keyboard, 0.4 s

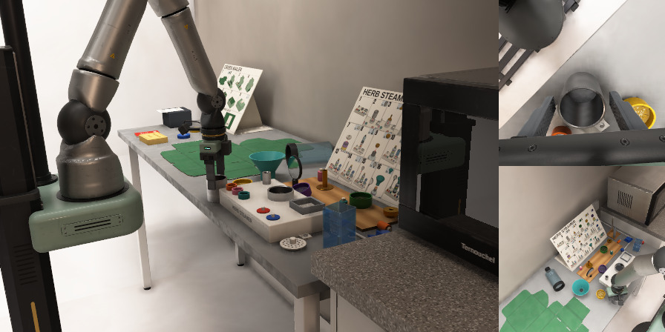R -110 436 1373, 0 100 0, 24 0 97, 72. Base. Camera 491, -1 28 96, 100 4 0

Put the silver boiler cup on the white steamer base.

> a1 f2
